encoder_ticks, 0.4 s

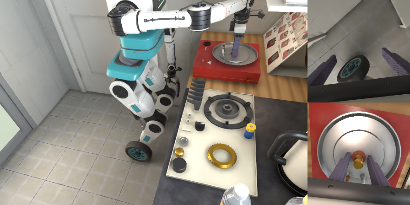R joints 94 -3 -98 58 -82 83 -120, 521 55 877, 1 2 -100, 2 -100 -2, 47. L joints 7 19 -96 22 108 -6 50, 100 318 288, -2 -6 -100, 88 -48 1, 128. Torso joints 318. Base. Camera 463 -1016 1512, -27 67 -69, 95 30 -8
3114,2010,930,2713,1113,2998,685,47,2123,2270,953,2296,3273,1982,2617,128,318,0,0,2048

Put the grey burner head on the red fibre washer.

3184,2022,951,2718,1162,3049,678,47,2125,2272,941,2301,3270,1985,2631,128,318,0,0,2048
